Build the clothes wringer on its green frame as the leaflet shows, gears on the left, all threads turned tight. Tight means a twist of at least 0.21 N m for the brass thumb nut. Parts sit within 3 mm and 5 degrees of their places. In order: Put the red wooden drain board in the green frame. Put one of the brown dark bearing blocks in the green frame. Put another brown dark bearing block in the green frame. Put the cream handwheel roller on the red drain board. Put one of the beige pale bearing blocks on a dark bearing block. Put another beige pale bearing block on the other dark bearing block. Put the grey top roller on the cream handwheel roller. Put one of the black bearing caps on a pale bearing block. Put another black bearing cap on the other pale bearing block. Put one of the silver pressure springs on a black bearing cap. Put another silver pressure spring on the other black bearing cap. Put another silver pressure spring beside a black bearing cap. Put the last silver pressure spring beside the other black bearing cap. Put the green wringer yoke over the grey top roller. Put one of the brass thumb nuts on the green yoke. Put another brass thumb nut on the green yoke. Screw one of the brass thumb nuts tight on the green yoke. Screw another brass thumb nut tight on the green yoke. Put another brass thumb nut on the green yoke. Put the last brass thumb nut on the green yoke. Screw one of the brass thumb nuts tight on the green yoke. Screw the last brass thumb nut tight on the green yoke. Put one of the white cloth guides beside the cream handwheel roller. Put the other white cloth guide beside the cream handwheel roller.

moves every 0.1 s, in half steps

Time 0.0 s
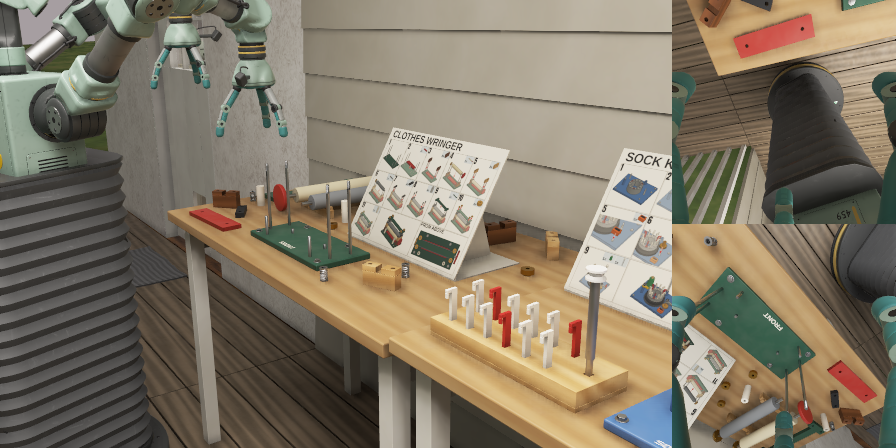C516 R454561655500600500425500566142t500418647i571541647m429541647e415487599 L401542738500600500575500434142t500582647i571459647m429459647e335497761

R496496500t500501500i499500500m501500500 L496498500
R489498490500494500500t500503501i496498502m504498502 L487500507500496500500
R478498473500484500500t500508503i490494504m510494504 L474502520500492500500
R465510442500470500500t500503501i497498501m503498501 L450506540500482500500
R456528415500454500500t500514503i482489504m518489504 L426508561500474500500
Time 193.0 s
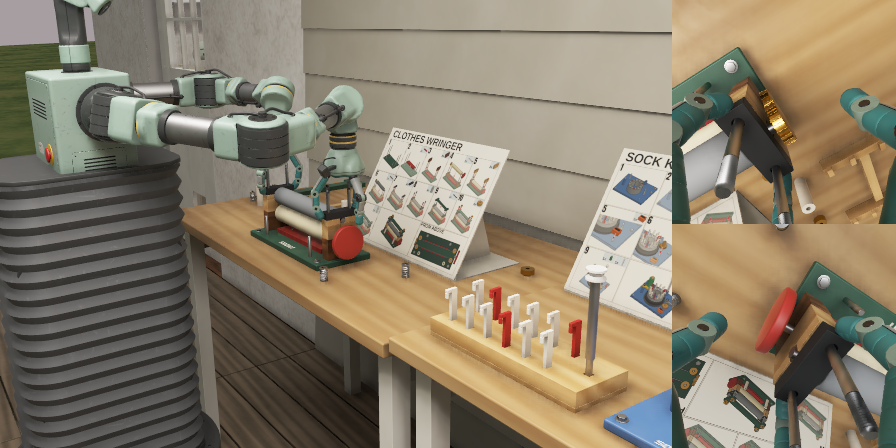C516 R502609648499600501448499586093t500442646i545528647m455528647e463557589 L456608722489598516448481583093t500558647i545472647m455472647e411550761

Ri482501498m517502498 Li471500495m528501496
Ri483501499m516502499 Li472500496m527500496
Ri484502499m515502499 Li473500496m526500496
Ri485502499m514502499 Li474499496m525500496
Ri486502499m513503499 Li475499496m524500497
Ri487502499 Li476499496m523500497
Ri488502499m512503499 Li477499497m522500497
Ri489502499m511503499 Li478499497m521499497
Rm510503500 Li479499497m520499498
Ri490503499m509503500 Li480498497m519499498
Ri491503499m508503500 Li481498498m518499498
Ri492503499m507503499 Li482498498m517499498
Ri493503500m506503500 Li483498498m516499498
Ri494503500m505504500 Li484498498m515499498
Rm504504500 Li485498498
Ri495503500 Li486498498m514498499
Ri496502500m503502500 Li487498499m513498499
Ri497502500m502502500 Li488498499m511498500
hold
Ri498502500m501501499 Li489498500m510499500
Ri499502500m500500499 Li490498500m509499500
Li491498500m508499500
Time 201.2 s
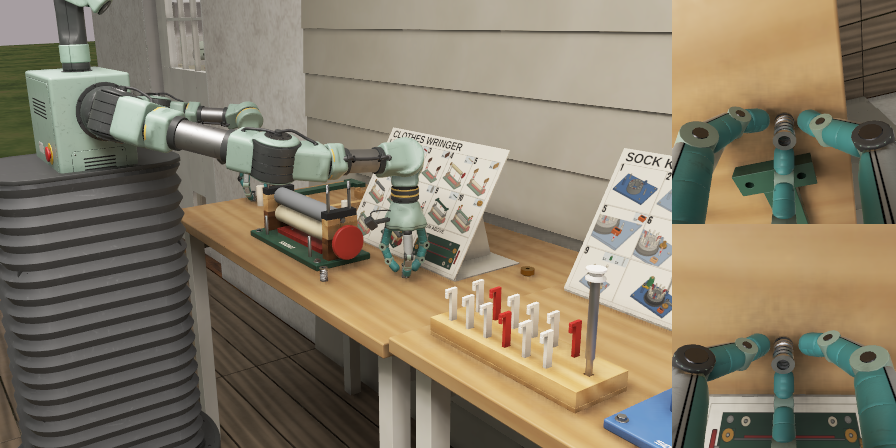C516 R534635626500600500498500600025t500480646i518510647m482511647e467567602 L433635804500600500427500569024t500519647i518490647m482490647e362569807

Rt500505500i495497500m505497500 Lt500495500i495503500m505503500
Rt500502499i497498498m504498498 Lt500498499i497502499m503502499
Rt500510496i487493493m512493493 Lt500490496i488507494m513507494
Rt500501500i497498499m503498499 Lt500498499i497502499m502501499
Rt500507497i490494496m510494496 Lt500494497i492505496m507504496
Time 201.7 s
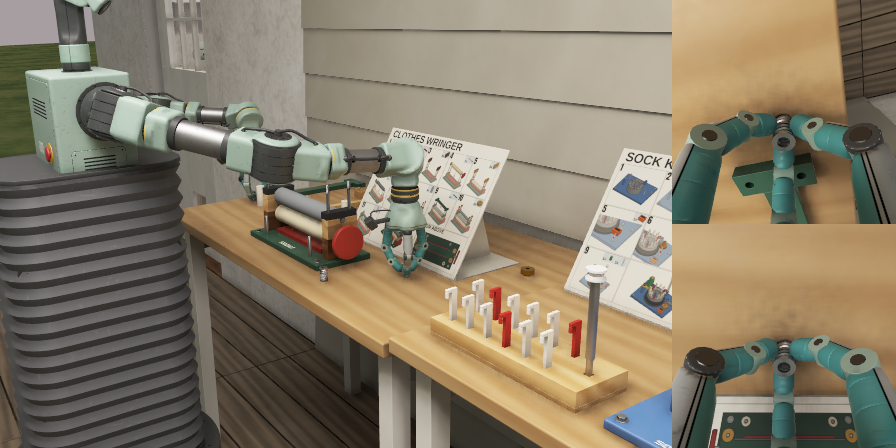C516 R534635626500600500498500600013t500485646i512507646m487507645e467567602 L433635804500600500427500569013t500514646i513492646m488493646e362569807

Rt500514493i482489489m519490489 Lt500489495i486508492m513508492
Rt500518490i478488485m522488485 Lt500487493i482510489m516510490
Rt500515492i481490488m519490488
Rt500512494i483491490m516491491 Li484510490
Rt500511494i484492490m515492491
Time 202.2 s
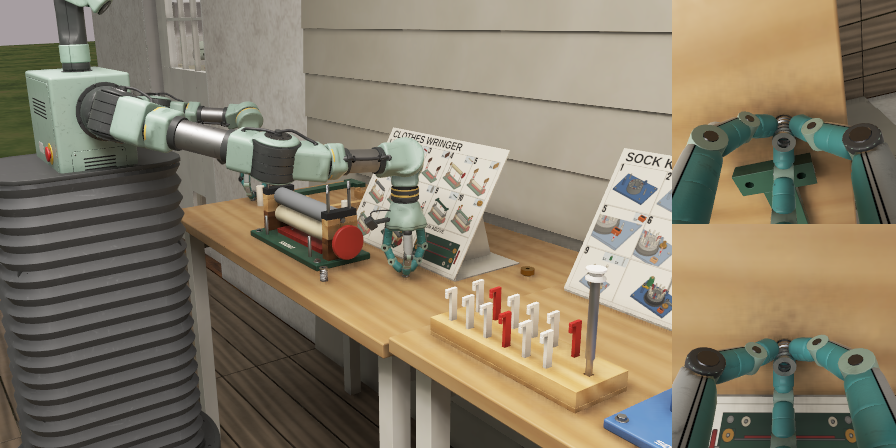C516 R534635626500600500498500600011t500486645i512506646m488506645e467567602 L433635804500600500427500569012t500514645i512493646m488493645e362569807

Rt500511495i485492491m514493492 Lt500487494
Rt500510495
Ri486493492
Rt500509495i487493492m513494493 L497496501
R497480501 L497480501t500488494i486510491m514509492
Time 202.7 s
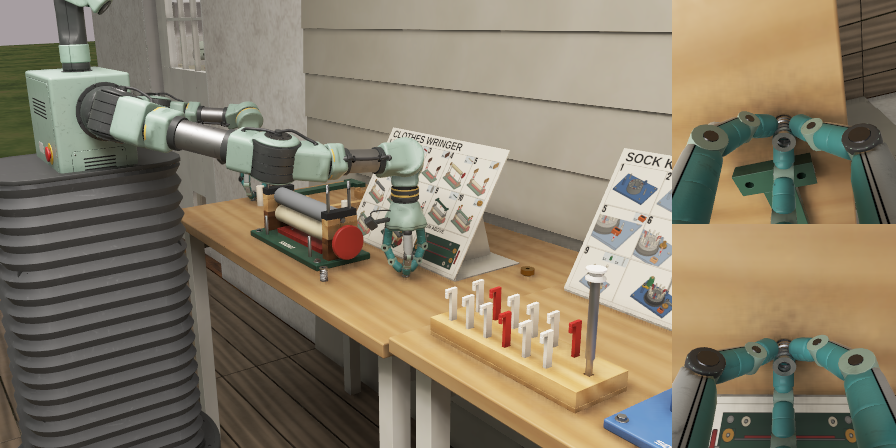C516 R534635626500600500498500600012t500486646i512507646m488507646e467567602 L433635804500600500427500569012t500514646i512493646m488493645e362569807

R496460503i487493493 L498460499t500489494m513509492
R490424511500496500500t500510495i486493492m513493493 L495426488500502500500i487509492m513508493
R482394522499488502500t500511495i484492491m515492492 L490398470500506500500t500489495m512508493
R472370537499480502500 L492374444499508502500
R461358550499476502500 L497368422499510502500
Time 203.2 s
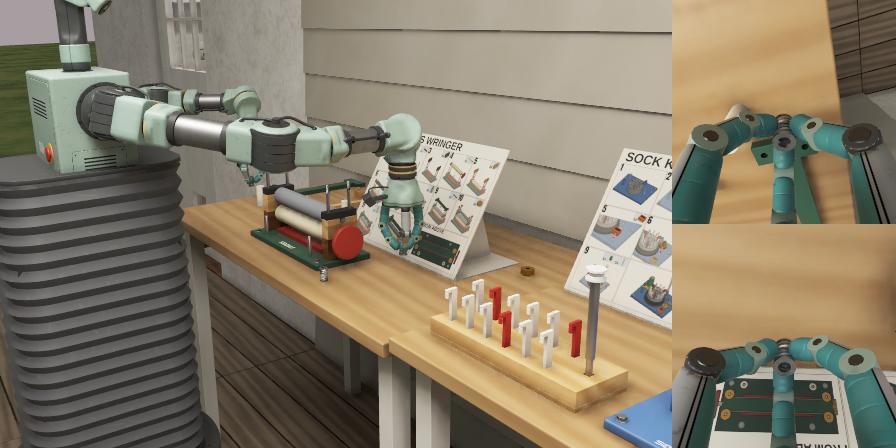C516 R532620629500600500493500600012t500486646i512507646m488507646e468560599 L432620800500600500429500570012t500514646i512493646m488493645e362561809

R448356561497472501500 L512376398499510502500
R439360570496470503500t500510495i486493492m514493492 L523390381499510502500i488508493m511508493
R429368578496464503500t500509496m513494493 L537408366499510502500t500490495m511507494
R424376583498458504500i487493493m512494493 L547422360498508504500i489508494
R417402588498454504500 L555434357499508502500m510507494
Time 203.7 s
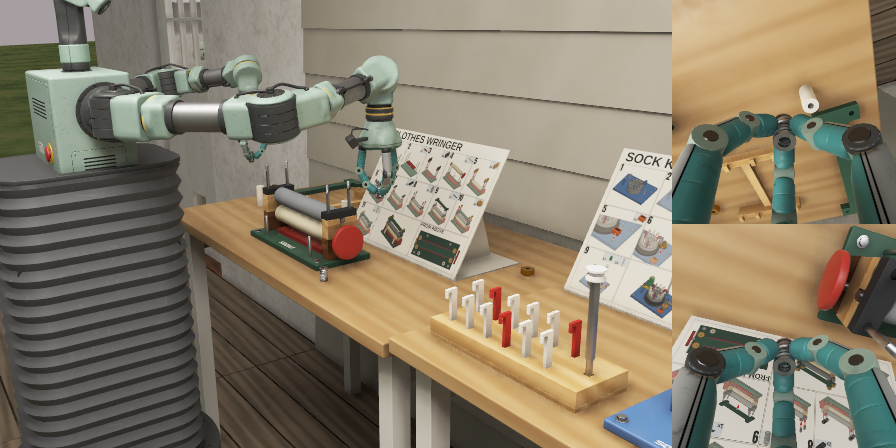C516 R520592643500600498470502595012t500486646i512507646m488507646e468545599 L438598776499600500434499575012t500514646i512493646m488493646e374548804

R415432587497454505500i488494493 L559440357499508502500
R423468575495464504500t500508496m511495494 L565438360499510502500
R440492557498478504500i488494494 L570434363499512502500t500491496i490507494m509507495
R462502535 L575438366499514502500
L580448366499516502500
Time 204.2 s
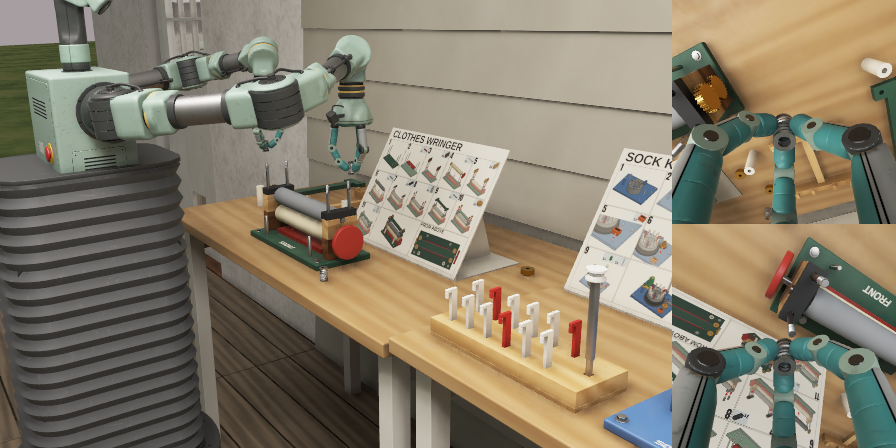C516 R506584658498600496449503586012t500486646i512507646m488507646e469541603 L452585747497600500440498580012t500514646i513493646m488494646e396539785

Ri488494493 L576472368499514502500
L569496378499512502500i491507495m509506496
L553512401500510500500t500491496
L537516427t500492496m508506496
L520512456i492506495m507505495
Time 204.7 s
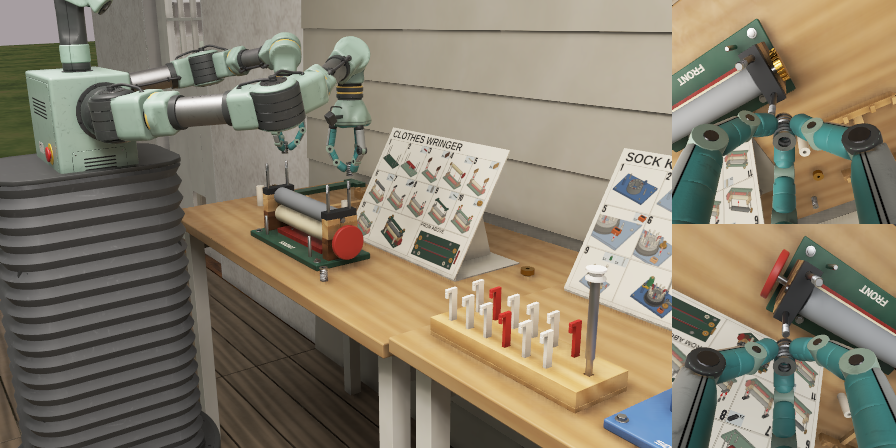C516 R506585658498600496449502586012t500486646i512507646m488507646e469541603 L466584723495600500447497585012t500514646i513493646m488494646e410535761

R495496502 L506506480498502499500t500493496i493505496m506505496
hold
L496498500t500492496i492506496m507505496
Lt500489495i489508494m510507494
Lt500488494i487509492m512508493
